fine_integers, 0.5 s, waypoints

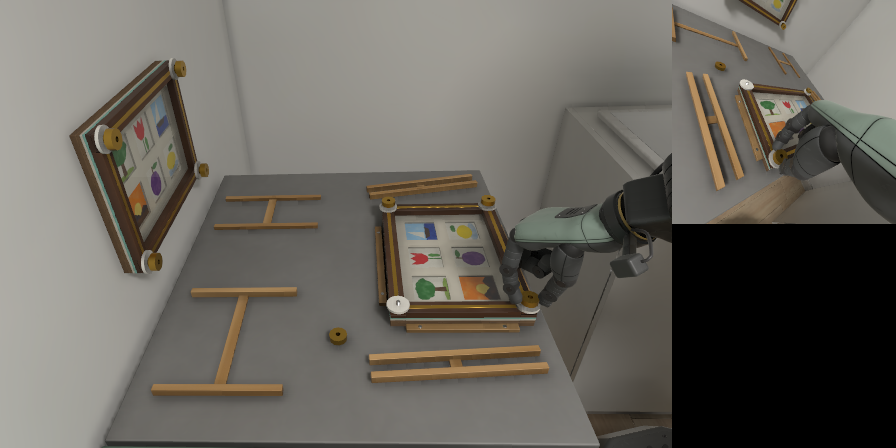R 377 259 833, 2 0 -100, 100 -6 2, 0, tips 6 43 149, 33 71 150, 8 54 84, -14 50 75. Base. Camera 186 765 1306, 63 -52 -58, -66 -75 -4
37746,25887,83339,22751,21443,294,8,633,4306,14869,3347,7057,15021,807,5392,8406,-1357,5035,7478,0,0,0

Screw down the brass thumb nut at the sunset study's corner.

37737,25908,83399,22780,21312,321,0,2353,5004,14506,2410,6404,14636,807,5386,8323,-1354,5032,7401,14,1,-8
